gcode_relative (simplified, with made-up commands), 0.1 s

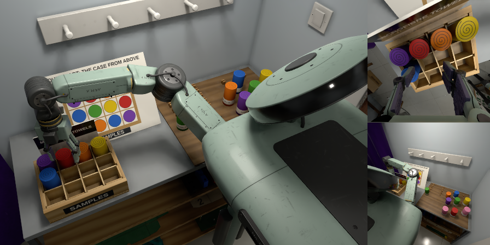R 543 470 946, -6 3 -100, -38 -92 0, 64. Base. Camera -128 406 1709, 60 -32 -73, -45 -89 2

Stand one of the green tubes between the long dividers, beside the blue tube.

G91 G1 X4.6 Y-27.7 Z2.0 A0.1 B-0.2 C-1.0 S63.6
